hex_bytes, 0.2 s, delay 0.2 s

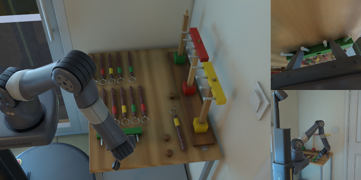R -57 1059 656, -7 77 64, -99 0 -11, 70. Base. Camera 1078, 1 75 66, 100 -1 0

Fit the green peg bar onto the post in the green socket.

7FE8047F9800800800914800800800
